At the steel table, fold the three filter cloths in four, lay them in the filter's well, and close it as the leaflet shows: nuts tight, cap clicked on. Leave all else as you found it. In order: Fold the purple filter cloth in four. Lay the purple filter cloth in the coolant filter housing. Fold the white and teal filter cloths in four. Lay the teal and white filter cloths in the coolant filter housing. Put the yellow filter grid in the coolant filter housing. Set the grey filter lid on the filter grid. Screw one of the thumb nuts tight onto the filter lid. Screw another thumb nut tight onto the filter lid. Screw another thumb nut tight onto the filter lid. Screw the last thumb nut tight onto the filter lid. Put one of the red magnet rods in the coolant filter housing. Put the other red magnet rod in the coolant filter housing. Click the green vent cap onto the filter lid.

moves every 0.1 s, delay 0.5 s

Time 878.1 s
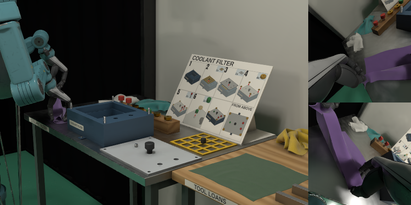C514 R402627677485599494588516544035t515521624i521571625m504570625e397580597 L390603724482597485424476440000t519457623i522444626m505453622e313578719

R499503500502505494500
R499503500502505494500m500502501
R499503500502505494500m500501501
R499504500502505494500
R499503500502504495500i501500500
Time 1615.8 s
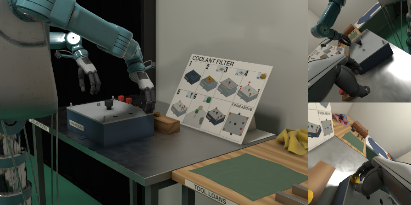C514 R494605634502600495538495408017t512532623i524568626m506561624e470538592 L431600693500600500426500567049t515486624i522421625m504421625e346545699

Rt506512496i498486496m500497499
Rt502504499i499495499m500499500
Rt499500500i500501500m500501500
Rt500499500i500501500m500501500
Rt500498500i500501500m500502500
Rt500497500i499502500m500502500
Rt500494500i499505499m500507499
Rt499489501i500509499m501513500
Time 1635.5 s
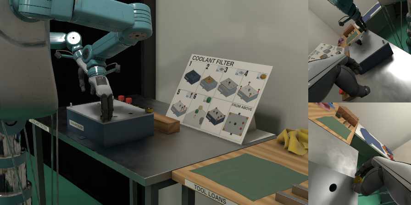C514 R459604605500600500531500405021t515529624i523563625m506566625e487524581 L431600693500600500426500567049t515486624i522421625m504421625e346545699

R499502499500519501500
R499502500500520501500
R499502499500520500500
R499502499500519500500
R499502500500519500500
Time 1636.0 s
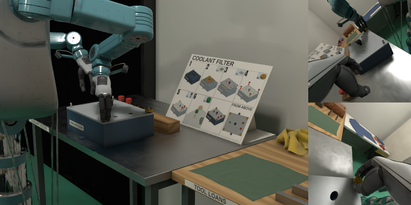C514 R459604605500600501504501400020t514529624i524563624m506567625e489525578 L431600693500600500426500567049t515486624i522421625m504421625e346545699

R499502500500519500500t502522493
R499502499500519500500
R499502500500520500500e505500487
R499502500500520500500
R499502500501519500500t501521493i499493498m499487495
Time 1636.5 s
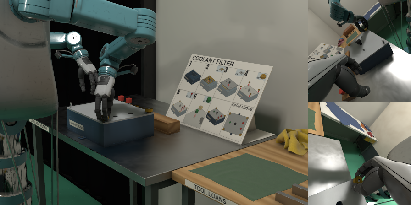C514 R460604605500600500469500405020t515529624i523563624m506567625e491527573 L431600693500600500426500567049t515486624i522421625m504421625e346545699

R499502500501519501500
R499502500500520501500
R499502500500520500500t501520493
R499501500500519500500
R499502500500519500500t501521493e504500485
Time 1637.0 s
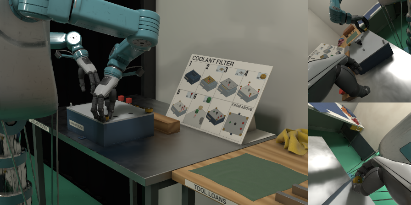C514 R459604604501600500438500421021t515529624i523563624m506566625e493527567 L431600693500600500426500567049t515486624i522421625m504421625e346545699

R499502500500519500500
R499501500500520500500
R499502500500520500500
R499502500501519501500
R499501500501519501500
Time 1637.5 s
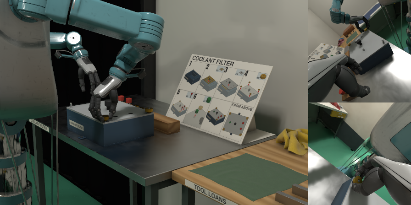C514 R459604604500600500415500447020t516529624i524563624m506566625e496529559 L431600693500600500426500567049t515486624i522421625m504421625e346545699

R499501500500519500500e502498484
R499502500500519500500
R499502500500520500500
R499501500500520500500
R499501501500519500500
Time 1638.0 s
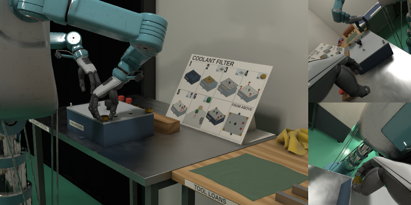C514 R459604604500600501402500479020t515529624i524563624m505566625e498529550 L431600693500600500426500567049t515486624i522421625m504421625e346545699

R499502501500519501500
R499501501500519501500
R499501501500519500500e501495486
R499501501500520500500
R499502501500520500500
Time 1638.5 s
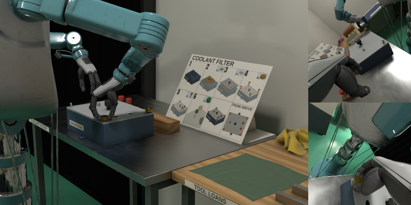C514 R459604604500600500401500514020t515529624i524563624m505566625e499529541 L431600693500600500426500567049t515486624i522421625m504421625e346545699

R499502500500519500500t500521493
R499501500500519500500
R499501501501518500500
R500501501501512500500
hold
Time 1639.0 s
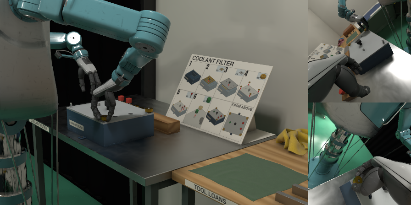C514 R458604604500600500410500544020t516529624i524563624m505566625e499527533 L431600693500600500426500567049t515486624i522421625m504421625e346545699

hold
hold
R500502501500508500500
R500502501500516500500
R500501501500519501500
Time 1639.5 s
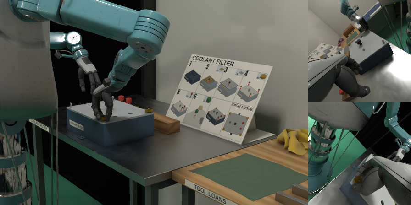C514 R458604604501600501427500569020t515529624i524563624m505566625e498527527 L431600693500600500426500567049t515486624i522421625m504421625e346545699

R500501501500519501500
R500502501500519500500
R500501501500519500500
R500501501500519500500
R500502501500519500500
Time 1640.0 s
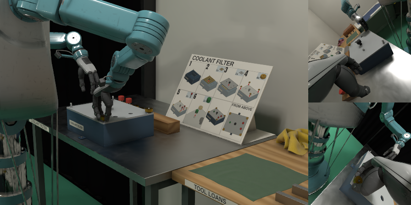C514 R458604604501600500439500579020t515529624i524563624m505566625e498527525 L431600693500600500426500567049t515486624i522421625m504421625e346545699

R500501501500520500500
R500501501500520500500
R500501501500519500500e493513497
R501501501501519500500
R501501501501520500500
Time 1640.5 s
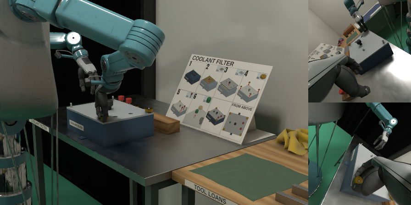C514 R458604604500600500469500595020t515529624i524563624m505566625e494533519 L431600693500600500426500567049t515486624i522421625m504421625e346545699

R501501501500520500500
R501501501500519500500
R501501501500519500500
R501501501500520500500
R501501501500520500500
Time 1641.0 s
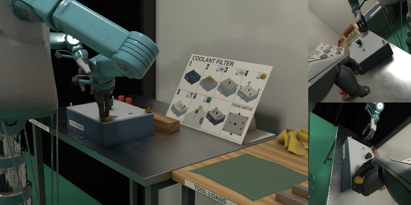C514 R457604604500600500503500600020t515529624i524563624m505566625e490540516 L431600693500600500426500567049t515486624i522421625m504421625e346545699

R501501501500519499500e493515510
R501501501500519499500
R501501501500520500500
R501501501500520500500
R501501501500519500500
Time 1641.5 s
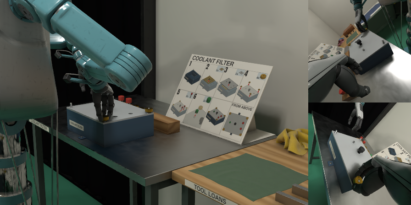C514 R457604605499600500538500593020t515529624i524563624m505566625e486548518 L431600693500600500426500567049t515486624i522421625m504421625e346545699

R501501500500519500500
R501501500500520500500e489514515
R501501501500520500500
R501501500499519500500
R501501500499519500500
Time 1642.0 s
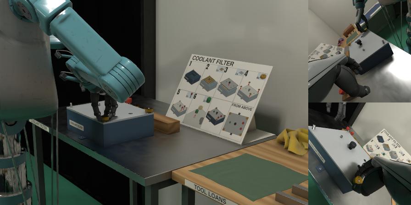C514 R458604605500600501567500574020t515529624i524563624m505566625e481557523 L431600693500600500426500567049t515486624i522421625m504421625e346545699

R501501500500519500500
R501501501500519500500
R500500502501518500500e465523508
R500500503501518500500e432536500
R501501501500518500500e421533501
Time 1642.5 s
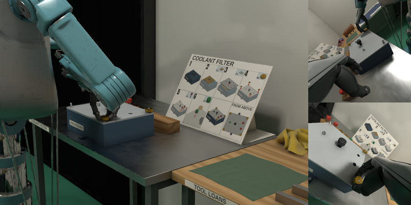C514 R458604605500600500588500547020t515529624i524563624m505566625e474564530 L431600693500600500426500567049t515486624i522421625m504421625e346545699

R501501499499519499500i499496499e430521508
R501501499499519499500e442512514
R501501499500519499500e451507517
R501501499500519499500t502519494e458503519
R501501499500518500500e465500519
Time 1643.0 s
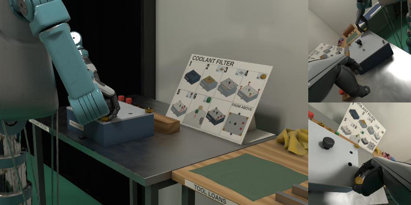C514 R458604606499600501599501514020t513529624i523561624m505567625e457576535 L431600693500600500426500567049t515486624i522421625m504421625e346545699

R500501499500512500500
hold
hold
Rt501515495i499496499m500490496
Rt500506499i500498500m500496499
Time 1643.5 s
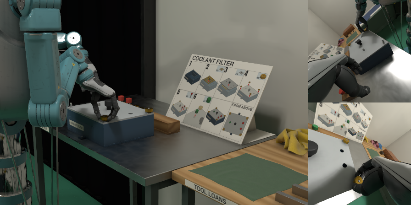C514 R458604606500600501598500480020t514529624i523562625m505567625e427582542 L431600693500600500426500567049t515486624i522421625m504421625e346545699

Rt500499500i500501500m500501500
Rt500499500m500501500
Rt500498500i500502500m500502500
Rt499498500i500502500m500502500
Rt499494500i500506500m500505500
Rt500489500i500513500m500509500
Rt500491500m501507500
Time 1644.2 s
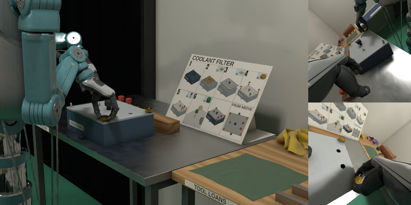C514 R458604606500600501596500472023t515528624i524564625m505568625e422582545 L431600693500600500426500567049t515486624i522421625m504421625e346545699

Ri500507500
hold
hold
hold
R500500499
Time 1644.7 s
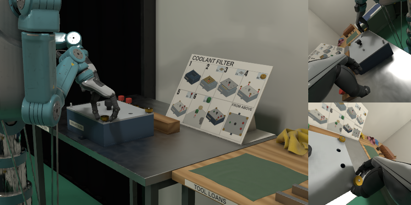C514 R458604605500600501596500473039t514520624i524573625m505575625e422582545 L431600693500600500426500567049t515486624i522421625m504421625e346545699

R501499497500499500500
R501499497500487500500
R500500499500473500500
R500500500500466500500
R500500500500464500500
R500500500500464500500
R500500500500464500500
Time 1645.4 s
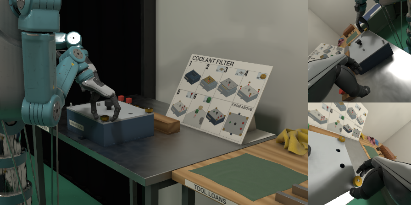C514 R459604605500600501597500475046t514517624i524578625m506578625e422582544 L431600693500600500426500567049t515486624i522421625m504421625e346545699

R500500500500464500500e535488467
R500500500501465500500
R500500500501465500500
R500499500500464500500
R501500500500464501500
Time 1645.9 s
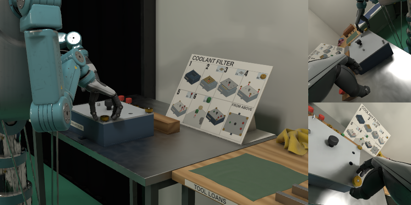C514 R459604605500600500593500538046t515517624i524578625m506578625e433581528 L431600693500600500426500567049t515486624i522421625m504421625e346545699

R501500500500465501500
R501500500500465501500
R501500500500464501500
R501500500501464500500
R501500500501465500500
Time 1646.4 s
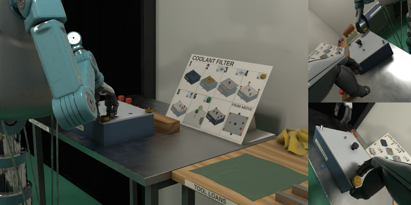C514 R458604605501600500549500587046t515517624i524578625m506578625e452573513 L431600693500600500426500567049t515486624i522421625m504421625e346545699

R501500501500465501500
R501500501499464501500
R501500501500464500500
R501500501500464500500
R500500500500464500500
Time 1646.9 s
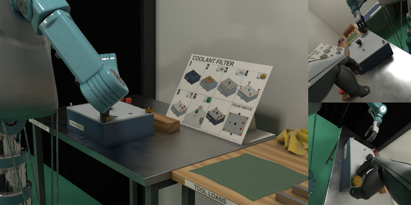C514 R458604604501600501486500599046t515517624i524578625m506578625e471559509 L431600693500600500426500567049t515486624i522421625m504421625e346545699

R500500500500464500500
R500500500500464500500
R500500501499464500500
R500500500499464500500
R500500500500465500500
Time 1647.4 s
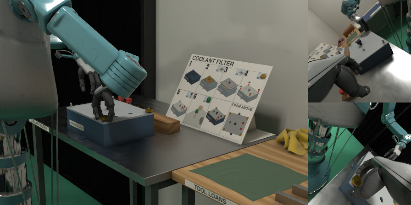C514 R459604605501600500433500574046t515517624i524578625m506578625e482552518 L431600693500600500426500567049t515486624i522421625m504421625e346545699

R500500500500465500500
R500500500500464499500
R500500501500464499500
R500500501499465499500
R500500500499465500500e504486531
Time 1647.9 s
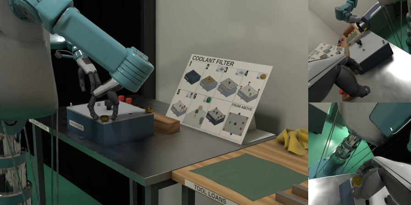C514 R458604605500600500401500510046t515517624i524578625m506578625e486552534 L431600693500600500426500567049t515486624i522421625m504421625e346545699

R500500500500464500500e509477531
R500500500500464499500e509472531
R500500500500465500500e505472531
R500499501500465500500e502475529
R500500500500465500500e499478527
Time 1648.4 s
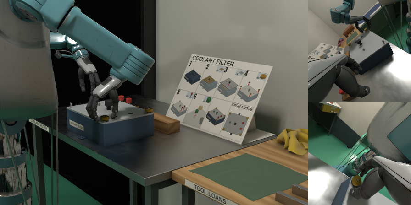C514 R459604605500600500412500453046t515517624i524578625m506578625e487551551 L431600693500600500426500567049t515486624i522421625m504421625e346545699

R500500500500464500500e498477526
R500499500500464500500
R500500500500465499500e495489517
R499500500500467500500
R500500501500478500500
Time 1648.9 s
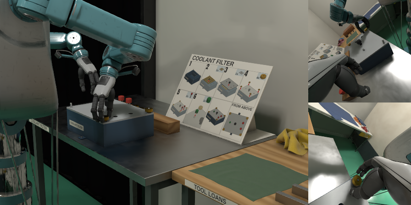C514 R459604605500600501466500406046t515517624i524578625m506578625e490537567 L431600693500600500426500567049t515486624i522421625m504421625e346545699

hold
R500501501500499500500
hold
Rt501505500i500496500m500495500
R500500500t501511500i500490500m500489500
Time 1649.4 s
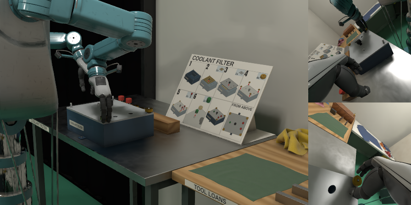C514 R459604605500600500528501404046t515517624i524578625m506578625e488529577 L431600693500600500426500567049t515486624i522421625m504421625e346545699

Rt500512500i500489500m500488500
Rt500510500i500489500m500490500
Rt500503499i499499500m500498499
Rt501510497i499497499m500495497
Rt502518494i498494498m499492496
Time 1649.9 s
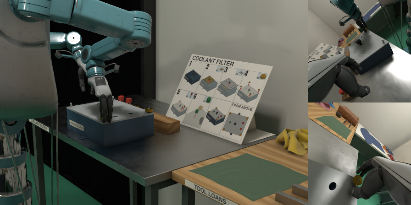C514 R459604605500600500531500405042t515519624i524576625m506575625e487529578 L431600693500600500426500567049t515486624i522421625m504421625e346545699

Rt502519494i499492497m499491496
Rt502520494i499489497m499488496
Rt501517495i499491498m500489497
Rt501514496i499493498m500491497
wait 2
R500500500500508500500
R500500500500515500500
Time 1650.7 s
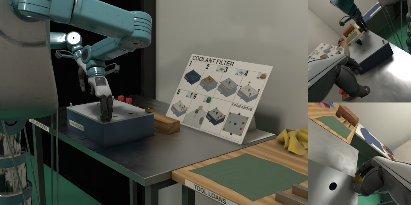C514 R459604605500600500531500405022t516529623i524566625m506567625e487529578 L431600693500600500426500567049t515486624i522421625m504421625e346545699

R500500500500519500500
R500500500500519500500
R500500500500519500500
R500500500500519500500
R500500500500519500500t500514496
R500500500500519500500
R500499500500518500500e504500492
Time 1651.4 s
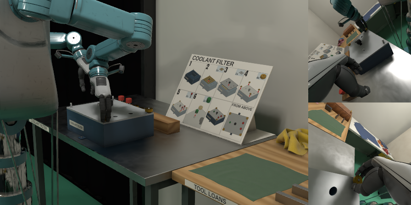C514 R459604605500600500514500401022t516529624i524566625m506567625e488530576 L431600693500600500426500567049t515486624i522421625m504421625e346545699

R500500500500518500500
R500500500500519500500
R500500500500519500500
R500500500500519500500
R499499500500519500500
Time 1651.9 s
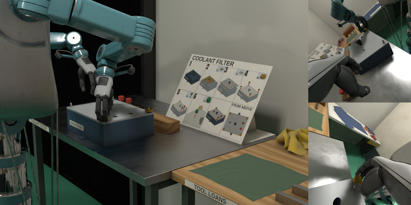C514 R459604605500600500482500402022t516529623i524566625m506567625e490532572 L431600693500600500426500567049t515486624i522421625m504421625e346545699

R500500500500518500500
R500500500501518501500
R500499500501519501500t500516495e505499486
R500499500500519500500t500515496i499494499
R499500500500519500500
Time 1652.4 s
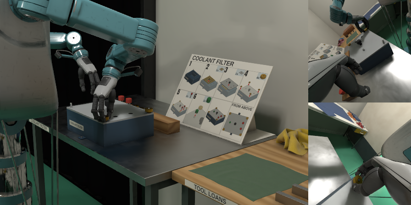C514 R459604605500600500446500416022t515529624i524566625m506567625e492533566 L431600693500600500426500567049t515486624i522421625m504421625e346545699

R499500500500519500500
R499500500500518500500
R500500501500518500500m500491497
R500500501500519500500t500516495i499493498
R500500500500519501500t501519494i499491497m500489496
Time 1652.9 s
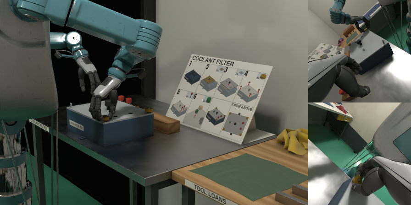C514 R459604604500600500421500439022t515529624i524566625m506567625e494534559 L431600693500600500426500567049t515486624i522421625m504421625e346545699

R500500500501519501500t501521493i499490497m500488496e503498483
R499500501500519500500t501522492i498490497m500487495
R499499501500519500500
R500499501500519500500t502522492
R500499501501518500500
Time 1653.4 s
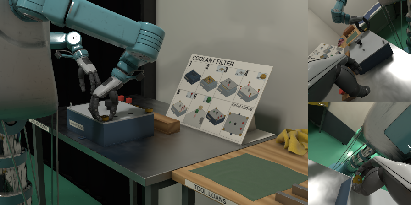C514 R459604604501600500405501469023t515529624i524566625m506567625e495535550 L431600693500600500426500567049t515486624i522421625m504421625e346545699

R500500501501518500500
R500500501500519500500
R500499501500519500500
R500499501500519500500
R500499501501519500500
